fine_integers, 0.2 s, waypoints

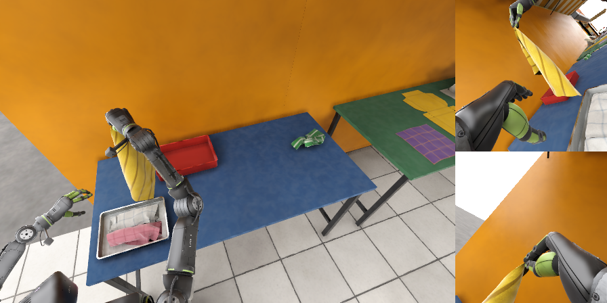R 678 -111 1351, 69 39 -61, 54 29 79, 0, tips 15 42 125, 22 48 125, 7 48 126, -12 47 122, -28 49 109. L 592 146 992, 44 -55 -71, -44 55 -71, 83, tips 15 3 124, 21 -95 127, 4 -96 125, -12 -97 121, -27 -95 107. Base. Camera -91 -360 1909, 64 -19 -74, -30 -95 -2
67755,-11126,135074,12662,21383,10554,0,1479,4200,12460,2210,4842,12509,702,4823,12587,-1219,4734,12191,-2797,4856,10949,59236,14603,99204,-8891,25350,-10523,8295,1501,273,12404,2079,-9458,12736,377,-9586,12525,-1232,-9658,12133,-2739,-9529,10687,0,0,0

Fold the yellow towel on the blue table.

66781,-11039,136407,11915,22180,10785,0,2001,7713,10534,1822,2919,11577,482,3722,11972,-1219,4728,12191,-2797,4851,10949,58609,14847,99275,-8751,25319,-10683,8278,1509,263,12407,2077,-9885,12530,396,-9494,12558,-1264,-9697,12121,-2777,-9628,10639,3,-3,0
